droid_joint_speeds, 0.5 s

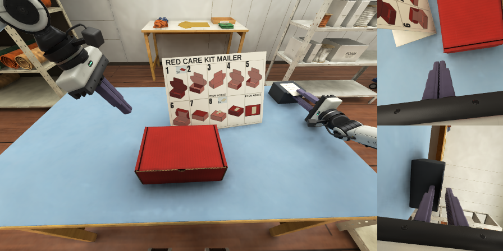R joints 75 53 -119 42 -104 -37 123, 735 -545 73, 99 11 -6, 6 1 100, 24. L joints 124 53 -112 103 115 -71 -43, 489 195 181, 18 -30 -94, -98 -5 -17, 1. Torso joints 283. Base. Head 0 46. Camera 151 0 453, 70 0 -72, 0 -100 0

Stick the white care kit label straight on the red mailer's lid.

[0.00, 0.01, 0.00, 0.02, 0.00, 0.00, -0.01, 0.84, 0.00, 0.00, 0.00, 0.00, 0.00, 0.00, 0.00, 0.96, 0.000, 0.000, 0.000, 0.000, 0.00, 0.00]
